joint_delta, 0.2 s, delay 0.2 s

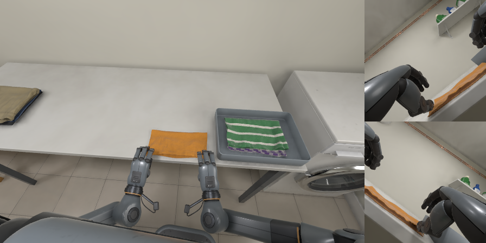R joints 18 38 -88 90 -85 -77 129, 423 -24 845, 85 16 -50, 50 10 86, 31, tips 17 23 123, 26 70 124, 6 71 124, -15 71 121. L joints -17 47 -48 97 -108 -62 141, 405 191 850, 87 2 -50, -50 1 -87, 31, tips 17 -23 123, 26 -70 124, 6 -70 125, -15 -71 121. Torso joints 718. Base. Head 9 52. Camera 125 11 1466, 61 9 -78, 15 -99 0

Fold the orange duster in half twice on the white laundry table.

R497502499503497497499501t500500500i500500500m500500500r500500500 L497502499501498496501501t500500500i501500500m500500500r500500500 B500500500
